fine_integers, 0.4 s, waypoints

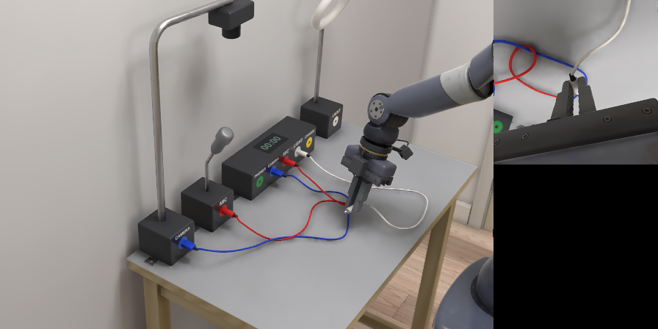R 422 26 64, 9 31 -95, -96 27 0, 10. Base. Camera -121 1221 996, 48 -69 -54, -81 -58 2
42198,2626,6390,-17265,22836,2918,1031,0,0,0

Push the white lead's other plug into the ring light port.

47888,-8299,8355,-11956,25751,2026,29,3,0,2
